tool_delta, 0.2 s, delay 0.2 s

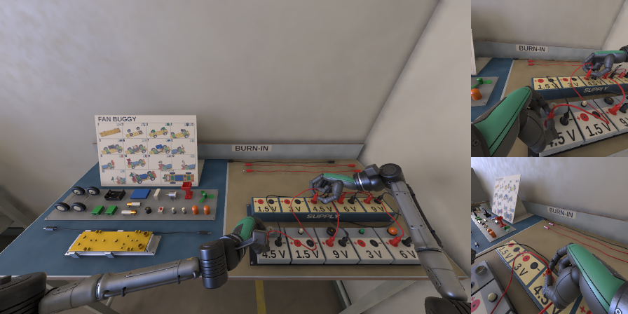R 280 470 394, -59 77 -26, -41 -1 91, 1, tips 17 34 107, 19 57 109, 6 45 62, -10 43 56, -22 41 51. L 93 489 258, 68 73 6, 7 2 -100, 2, tips 17 -33 108, 18 -55 109, 6 -46 62, -10 -43 56, -22 -42 50. Base. Head 0 31. Camera 540, 0 59 80, 100 0 0

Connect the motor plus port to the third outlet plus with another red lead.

R499500501500500500499t503523485i504478484m500500500r500500500l500500500 L498500500500496500498t500489493i503515490m500500500r500500500l500500500
